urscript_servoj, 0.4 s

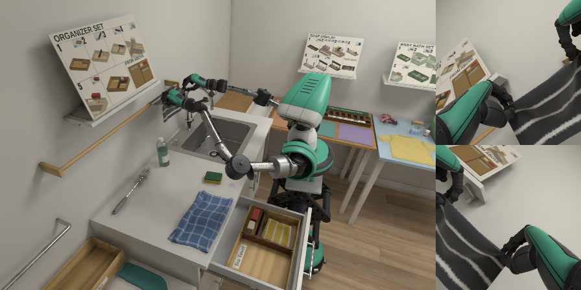R joints 112 14 -72 68 23 -55 56, 731 5 567, 81 3 -58, 58 12 81, 0, tips 16 35 125, 24 49 125, 6 50 126, -10 43 56, -22 41 51. L joints 106 41 -63 78 41 -41 34, 738 203 567, 81 -8 -58, -57 14 -81, 0, tips 17 -41 123, 24 -57 125, 6 -56 124, -10 -43 56, -22 -42 51. Torso joints 229. Base. Camera 73 1216 1164, 28 -76 -59, -93 -36 1
servoj([1.9633, 0.2453, -1.2646, 1.1904, 0.3930, -0.9647, 0.9826]) # right
rq_move(255) # right
set_thumb([0.016, 0.035, 0.125]) # right
set_index([0.024, 0.049, 0.125]) # right
set_middle([0.006, 0.050, 0.126]) # right
set_ring([-0.010, 0.043, 0.056]) # right
set_little([-0.022, 0.041, 0.051]) # right
servoj([1.8429, 0.7150, -1.0998, 1.3531, 0.7195, -0.7208, 0.6009]) # left
rq_move(255) # left
set_thumb([0.017, -0.041, 0.123]) # left
set_index([0.024, -0.057, 0.125]) # left
set_middle([0.006, -0.056, 0.124]) # left
set_ring([-0.010, -0.043, 0.056]) # left
set_little([-0.022, -0.042, 0.051]) # left
set_torso([0.229])
set_base([0.000, 0.000, 0.0000])

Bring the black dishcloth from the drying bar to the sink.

servoj([1.9678, 0.2483, -1.2455, 1.3005, 0.4277, -1.0972, 0.9881]) # right
set_thumb([0.017, 0.053, 0.118]) # right
set_index([0.021, 0.039, 0.121]) # right
set_middle([0.005, 0.041, 0.121]) # right
set_ring([-0.011, 0.043, 0.056]) # right
set_little([-0.021, 0.042, 0.052]) # right
servoj([1.8351, 0.8254, -1.0733, 1.4954, 0.7955, -0.8093, 0.5934]) # left
rq_move(254) # left
set_thumb([0.017, -0.053, 0.119]) # left
set_index([0.023, -0.050, 0.122]) # left
set_middle([0.006, -0.052, 0.122]) # left
set_little([-0.021, -0.041, 0.051]) # left
set_base([0.000, 0.000, -0.0001])
